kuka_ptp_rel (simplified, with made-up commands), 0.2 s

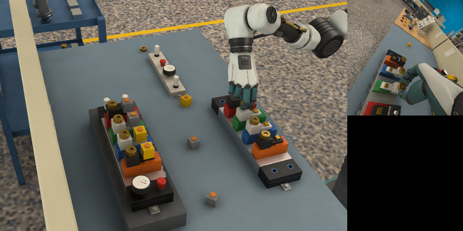R joints 52 18 71 46 -101 -49, 608 -289 126, -1 0 -100, 58 82 0, 16, tips 16 30 124, 24 62 126, 6 61 125, -10 43 56, -22 42 51. Torso joints 354. Base. Camera 1391 294 858, -51 -57 -64, -76 65 3

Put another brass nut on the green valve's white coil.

PTP_REL {A1 -0.68, A2 -0.02, A3 -0.16, A4 -0.03, A5 0.71, A6 -0.44}
GRIP(1.2)
